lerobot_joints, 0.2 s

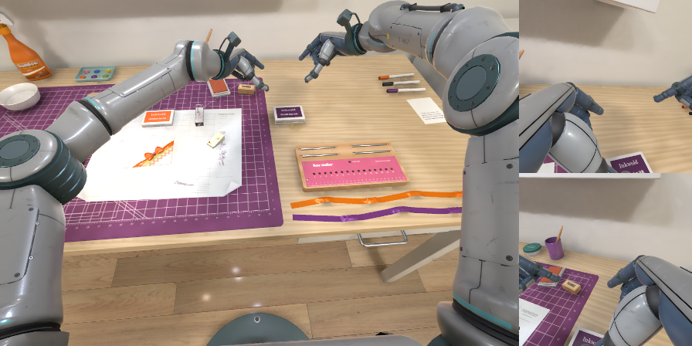R joints 127 11 2 56 58 -51 -12, 744 -165 927, -1 61 -79, 100 3 1, 53, tips 15 -2 122, 15 96 121, 6 36 87, -9 31 78, -18 32 70. L joints 94 23 85 61 95 34 -136, 740 -48 906, 3 -77 -64, -100 -3 -1, 53, tips 15 2 122, 15 -96 121, 6 -36 87, -9 -32 78, -19 -32 70. Torso joints 654. Camera 123 -4 1300, 59 -3 -81, -6 -100 0
{"right_j1.pos": 126.6, "right_j2.pos": 11.3, "right_j3.pos": 1.9, "right_j4.pos": 55.6, "right_j5.pos": 58.2, "right_j6.pos": -50.9, "right_j7.pos": -11.5, "right_grip.pos": 57, "right_thumb_x.pos": 15.1, "right_thumb_y.pos": -1.7, "right_thumb_z.pos": 121.9, "right_index_x.pos": 15.2, "right_index_y.pos": 96.4, "right_index_z.pos": 120.7, "right_middle_x.pos": 6.5, "right_middle_y.pos": 35.9, "right_middle_z.pos": 86.7, "right_ring_x.pos": -8.6, "right_ring_y.pos": 31.5, "right_ring_z.pos": 77.8, "right_little_x.pos": -18.5, "right_little_y.pos": 32.0, "right_little_z.pos": 70.2, "left_j1.pos": 93.8, "left_j2.pos": 22.6, "left_j3.pos": 84.9, "left_j4.pos": 61.3, "left_j5.pos": 95.1, "left_j6.pos": 33.9, "left_j7.pos": -135.7, "left_grip.pos": 57, "left_thumb_x.pos": 15.0, "left_thumb_y.pos": 1.7, "left_thumb_z.pos": 121.9, "left_index_x.pos": 15.1, "left_index_y.pos": -96.4, "left_index_z.pos": 120.6, "left_middle_x.pos": 6.5, "left_middle_y.pos": -36.2, "left_middle_z.pos": 87.1, "left_ring_x.pos": -8.8, "left_ring_y.pos": -31.6, "left_ring_z.pos": 77.9, "left_little_x.pos": -18.5, "left_little_y.pos": -32.1, "left_little_z.pos": 70.3, "t1.pos": 653.5}

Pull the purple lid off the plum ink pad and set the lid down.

{"right_j1.pos": 126.9, "right_j2.pos": 11.2, "right_j3.pos": 1.9, "right_j4.pos": 55.2, "right_j5.pos": 57.9, "right_j6.pos": -51.4, "right_j7.pos": -10.7, "right_grip.pos": 57, "right_thumb_x.pos": 15.1, "right_thumb_y.pos": -1.6, "right_thumb_z.pos": 121.5, "right_index_x.pos": 14.9, "right_index_y.pos": 96.7, "right_index_z.pos": 120.7, "right_middle_x.pos": 6.5, "right_middle_y.pos": 35.6, "right_middle_z.pos": 86.7, "right_ring_x.pos": -8.6, "right_ring_y.pos": 31.5, "right_ring_z.pos": 77.3, "right_little_x.pos": -17.3, "right_little_y.pos": 32.3, "right_little_z.pos": 70.6, "left_j1.pos": 94.4, "left_j2.pos": 22.5, "left_j3.pos": 84.6, "left_j4.pos": 61.2, "left_j5.pos": 95.5, "left_j6.pos": 34.2, "left_j7.pos": -135.8, "left_grip.pos": 57, "left_thumb_x.pos": 15.1, "left_thumb_y.pos": 1.6, "left_thumb_z.pos": 121.5, "left_index_x.pos": 14.8, "left_index_y.pos": -96.8, "left_index_z.pos": 120.6, "left_middle_x.pos": 6.5, "left_middle_y.pos": -35.9, "left_middle_z.pos": 87.3, "left_ring_x.pos": -8.8, "left_ring_y.pos": -31.6, "left_ring_z.pos": 77.3, "left_little_x.pos": -17.3, "left_little_y.pos": -32.5, "left_little_z.pos": 70.3, "t1.pos": 629.1}
